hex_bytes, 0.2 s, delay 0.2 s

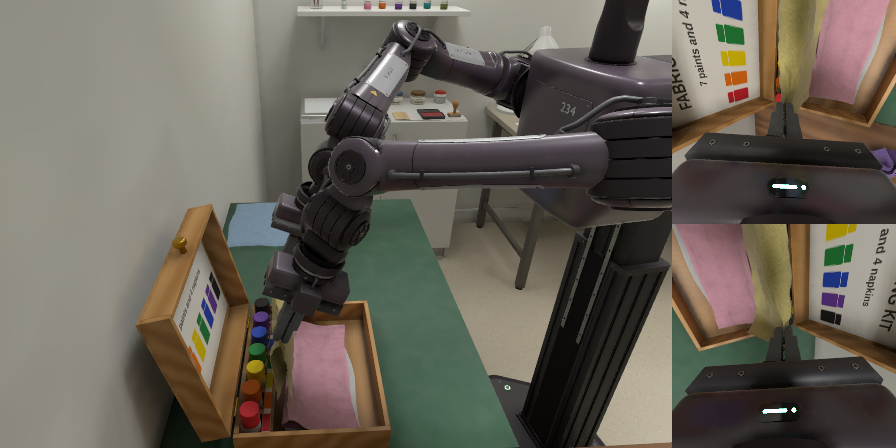R -86 484 698, -39 92 -2, -92 -39 -5, 2. L -76 483 518, -39 92 -2, 92 39 5, 2. Base. Camera 681, 0 50 87, 100 -1 0

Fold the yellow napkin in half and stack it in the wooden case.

8068958347DC7FE800FFB7FB76B83381E808800FFF800800800
